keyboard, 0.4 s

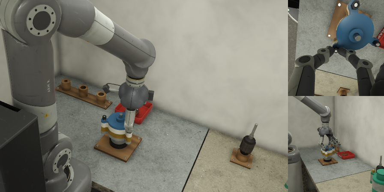R 31 701 806, 0 100 0, 12 0 99, 8, tips 0 -17 178, 30 126 155, 0 15 179, -30 126 156. Camera 853, 7 58 81, 99 -11 0

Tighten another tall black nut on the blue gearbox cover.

> e43 x8 thumb 0 4 -2 middle 0 -5 -3
